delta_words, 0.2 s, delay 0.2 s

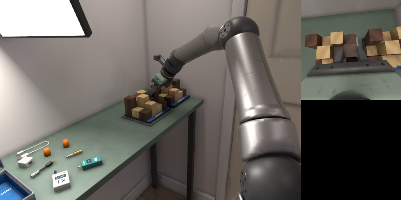R 0 367 1021, -50 79 36, 59 0 81, 39. Base. Camera 462, -2 37 93, 100 5 0

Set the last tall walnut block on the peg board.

R down 2 tipaway 0 open 21 B500500500
